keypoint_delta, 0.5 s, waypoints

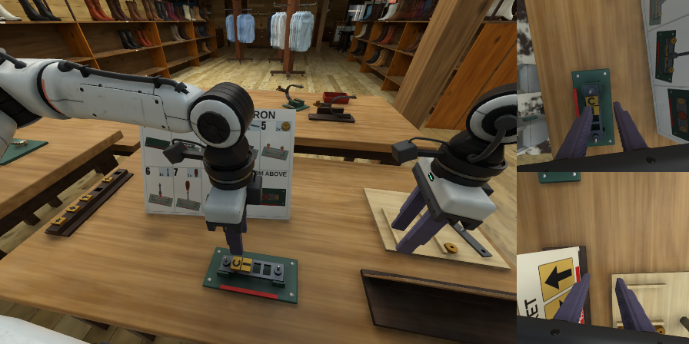R 297 345 217, 0 100 0, 35 0 94, 45. L -40 344 212, 0 100 0, 10 0 99, 38. Base. Head 18 39. Camera 443, 0 63 78, 100 0 0

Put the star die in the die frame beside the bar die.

R499500501500500500500500500 L499500500500500500500500500 B471496635
